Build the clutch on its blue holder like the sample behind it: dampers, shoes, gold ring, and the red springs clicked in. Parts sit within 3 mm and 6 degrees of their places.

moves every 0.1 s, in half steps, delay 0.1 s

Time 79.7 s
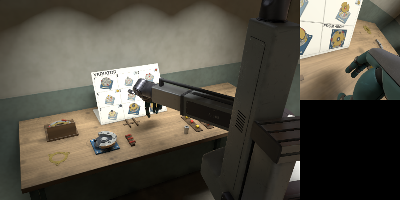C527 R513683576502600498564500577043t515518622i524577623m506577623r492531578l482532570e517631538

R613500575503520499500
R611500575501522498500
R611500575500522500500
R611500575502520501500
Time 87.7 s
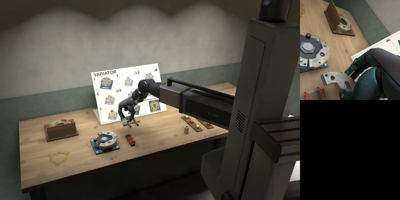C527 R467676542501600500406500535027t516526622i523568623m507568623r492529564l483531557e514625520

R391498432497444501500
R393500433497446501500
R400510437497450501500
R414522448497456501500
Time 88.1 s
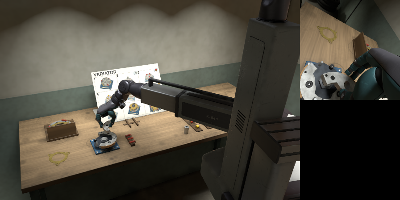C527 R444677527501600500400501494027t516526622i523568623m507568623r492529564l483531557e492626519

R440530464497470501500
R468532482499484502500
R487520494
R497506501497498501500
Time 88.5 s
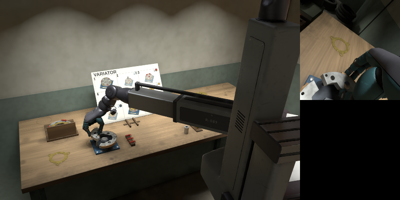C527 R435683521500600500402500479027t516526622i523568623m507568623r492529564l483531557e483631518

R501500503
hold
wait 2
R501496503
R503496505
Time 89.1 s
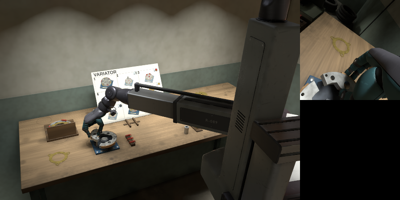C527 R435683521500600499402500479027t516526622i523568623m507568623r492529564l483531557e483632518

hold
hold
hold
R500502500502498501500
R501506498502496501500
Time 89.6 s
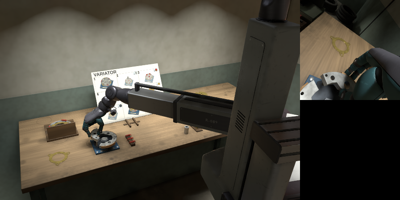C527 R435683522500600500402500479027t516526622i523568623m507568623r492529564l483531557e483632518

R501504498503496499500
R502502501t501525491
R502502501500498500500
R501504503
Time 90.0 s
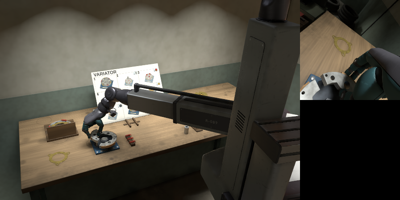C527 R435685521500600501403501476027t515526622i523568623m507568623r492529564l483531557e483633518

R501506503
R501508503
R502508501
R502508501
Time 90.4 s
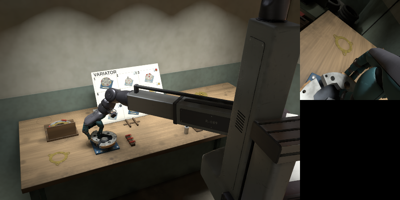C527 R435687521500600501403501476027t515526622i523568623m507568623r492529564l483531557e482635518

R502508501
R501506503
R501504503
hold
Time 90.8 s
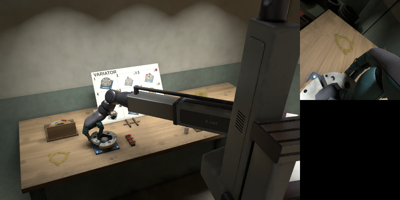C527 R435688521500600501403500476027t515526622i523568623m507568623r492529564l483531557e482636518

hold
R504498501499502502500
R504494501499504502500
hold
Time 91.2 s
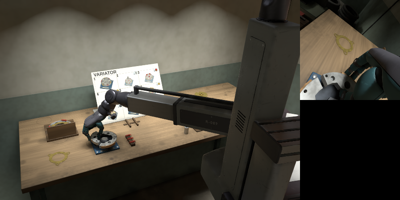C527 R435688521500600501403500477027t515526622i523568623m507568623r492529564l483531557e483635518

R501498503
hold
R502498501
hold
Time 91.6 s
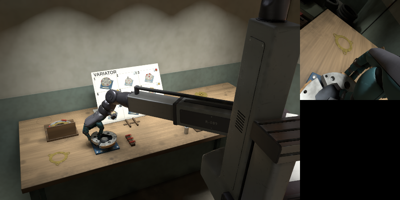C527 R435688521500600501403500477027t515526622i523568623m507568623r492529564l483531557e483635518

R502500501
R504500501
hold
R503498503t503525491m499484493
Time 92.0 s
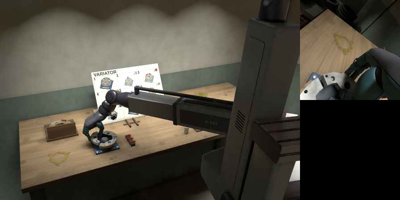C527 R435688521500600501403500477027t515526622i523568623m506568623r492529564l483531557e483636518

R501498503
hold
R500500500
hold
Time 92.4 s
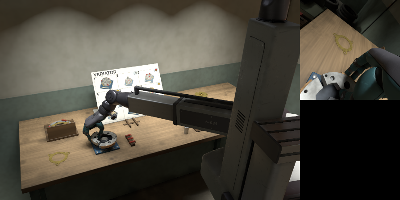C527 R435688521500600501403500477027t515526622i523568623m506568623r492529564l483531557e483636518

R502502501
hold
hold
hold
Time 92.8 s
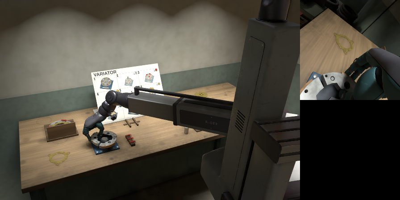C527 R435689521500600501403500477027t515526622i523568623m506568623r492529564l483531557e483636518

R502502501503500503500
R504508501505500504500
R504508501505500504500
R502506501t502519494i499491498m500489496
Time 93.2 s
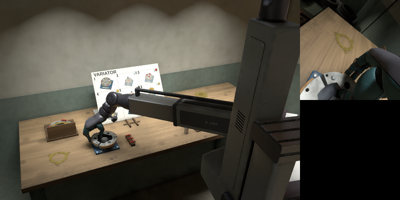C527 R435690521497600504403498477027t515526622i523568623m506568623r492529564l483531557e484638516

R502504501t500507499i500497500m500496499r500500499
Rt500499500i500501500m500501500r499500500l500500499
Rr499500500l499500500
Rt500499500r500500499l500500501
Rt500499500i500501500m500500499r501500500l501500501
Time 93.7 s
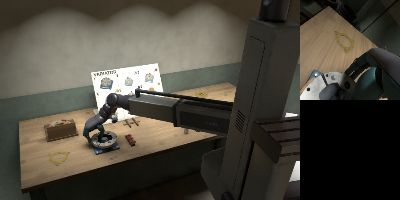C527 R435691521497600504403498477030t515525622i523570623m506570623r492529564l482531557e484638516

Rt500497500i500503500m500502500l501500500
Rt500495500i500504500m500503500
Ri500502500
Rt501494500i500499500
Rt501494500
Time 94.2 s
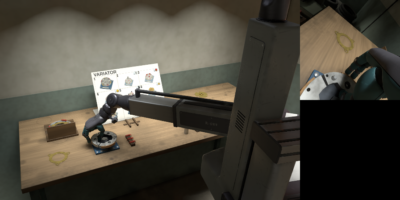C527 R435691521497600504403498477034t515524621i523572623m506573623r493529565l483531556e484639516

Rt501493501i500498500
hold
Rt500493501
Rt500493501
R504498501t500492501
R503486503
R501474503500502500500t500489501i500502500m500502500r499500502l500500502
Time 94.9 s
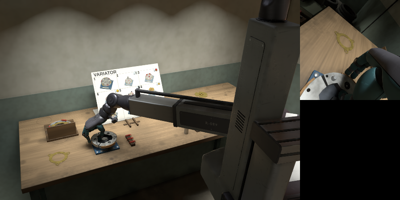C527 R435690521497600504403498477037t516519621i523571623m506573623r493529565l483531556e484637516

R494466498500506500500t499488501i500507500m500506500r499501505l500500506
R482462490500514500500t499494500i500511500m500509500r499501505l500499508
R461466477498530499500t499496500i500512500m500511500l500501507
R440470464498548499500t500496500i500512500m500511500r500501503l500501504
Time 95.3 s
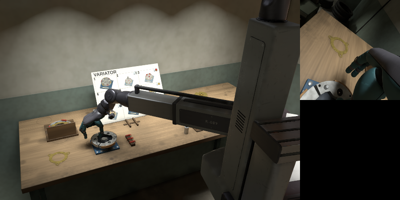C527 R431682518498600504401499490057t515509622i523581623m506582623r492530571l482530563e481631511

R426482456498558499500t500493500i500511499m500511500r500501503l500501503
R418492449496564499500t500494500r500501503
R416498448496566499500r499501503l500501502
R416502448498568499500r499501503l500501502
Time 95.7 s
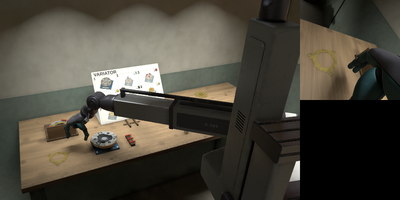C527 R413680507502600501407501537074t515503622i523592622m506592623r492531574l482531566e464629492

R421512452497564501500i500501500l500501502
R431524459497554501500r500500502l500501502
R454532473497538501500l500501502
R476534484499522502500r500500501l500500502
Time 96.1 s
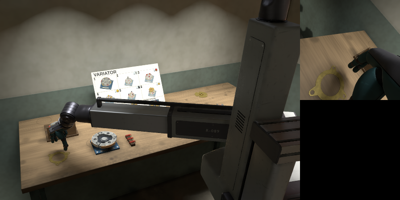C527 R398685498501600499429502571075t515502622i524593622m506593623r491532577l482533568e445633477

R491522495500510500500l500500503
R498506499l500500501
Rl501500501
hold
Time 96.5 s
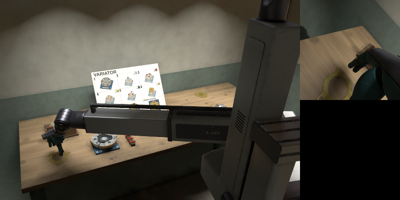C527 R397688497501600499433502574076t515502622i524593622m506593623r491532578l482532570e442635475

R501502504
R500514506l500500501
R502526507500502500500
R502532507
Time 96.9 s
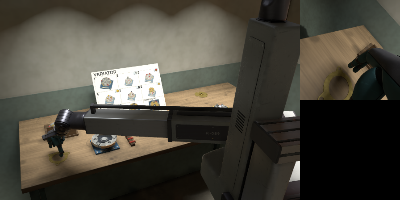C527 R397691497501600499433502574076t515502622i524593622m506593623r491532578l482532570e442638475

R500532506500502500500
R500526506
R501522503
R501520503
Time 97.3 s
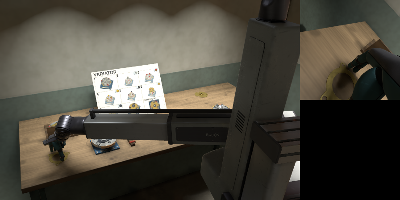C527 R397697498501600499434501575076t515502622i524593622m506593623r491532578l482532570e442644475

R501516503
R501508503
hold
hold
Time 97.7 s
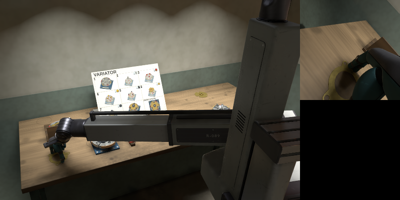C527 R397699498501600500434501575076t515502622i524593622m506593623r491532578l482532570e442645475

Rt500504500i500491501m500496500
Rt500507500i500489501m500493500
Rt500511500m500489500
Rt500512500i500498500m500489500
Rt501502500i500496500m500499500l501500500
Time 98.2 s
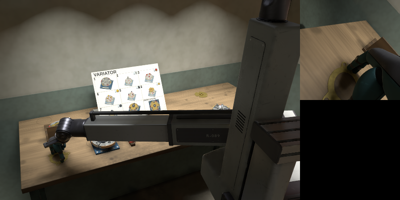C527 R396699498501600500434501575065t515507622i523587623m506586623r491532578l482532570e442645476

R502506501498500499500t501506500i500494500m500499500r500499496l501500498
Rt501511500i500491501m500496500l502499496
Rt501512500r500499496
R502498501r500499496l502499496
R502486501r500499496l501499496
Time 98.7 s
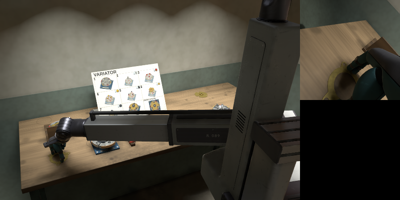C527 R397698498501600499434501575064t515507622i523585623m507587623r491531575l483531566e442645476

R505464504498502499500r500499496l501499496
R512438508498504499500r500499496l501500496
R529426515500512500500r500499496l501500497
R552422527500524500500r500499496l501500497
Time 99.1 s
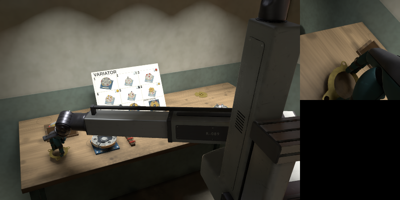C527 R400687500501600499437502578058t515511623i523578624m507590623r492529570l484530560e444635476

R575440540500534500500r500499496
R595470551500544500500
R609488559500552500500r500500496l500501499
R615496561501554498500
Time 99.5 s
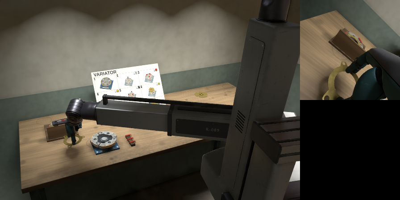C527 R419679510500600498465501594058t515511623i523578624m507590623r492528567l484530558e457627480

R613504561499554497500
R607512559499550497500r500500497
R590518547501542498500
R561522532501528498500
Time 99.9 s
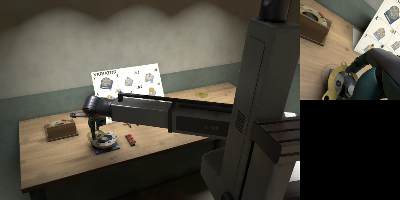C527 R442681521499600498502502600058t515511623i523578624m507590623r492529565l483531557e470629487

R534518519501516498500
R513510511
hold
hold
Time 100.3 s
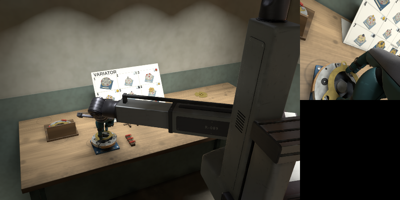C527 R446683524500600498509502600058t515511623i523578624m507590623r492529565l483531557e472631489

hold
R504504499501504503500
R507508498505506506500
R504508499503504503500
R501508503
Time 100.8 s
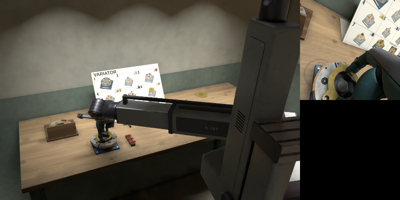C527 R447685523498600500511500599058t515511623i523578624m507590623r492529565l483531557e472633487

R501508503
R501508503
R501508503
R501508503
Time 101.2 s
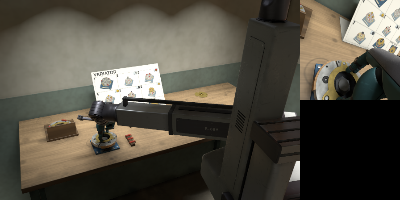C527 R447687523498600500512500599058t515511623i523578624m507590623r492529565l483531557e472635487

hold
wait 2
Rt500504500i500503500m500495500r500501502l500500502
Rt500498500i500509500m500499500r500501506l500500505
Rt500493499i500512499m500501500r499502512l499501512
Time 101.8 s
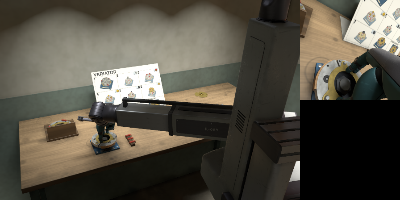C527 R447687523498600500512500599059t515511623i524580624m507590623r492529566l483531558e472635487

Rt500492499i500510499m500502500r499502510l500501508
Rt500493499
Rt500497500m500502500r500501502l500501502
Rt499500500l500501504
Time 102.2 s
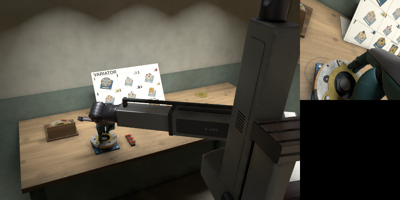C527 R447687523498600500512500599073t515503622i524591623m507591623r491531577l482532567e472635487

R503498503t500501500
R501490503m499501500
R501480503
R501472503l500500501
R501468503
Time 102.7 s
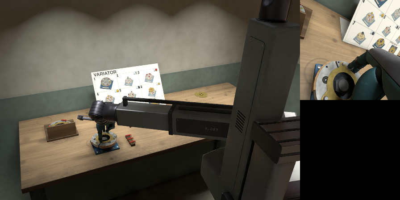C527 R447684523498600500511500599073t515504622i524591623m506592623r491532578l482532570e472632487

R501470503m501499500
R501476503
R501486503
hold
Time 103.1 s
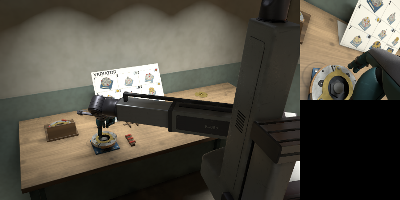C527 R447679523498600500512500599072t515504622i524591623m507592623r491532578l482532570e472628487

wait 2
Rt500498500i499502499m499496500
Rt500494501i497506499m498481497
Rt500490501i494510497m498463486
R501498503t500489500i494510497m500456473
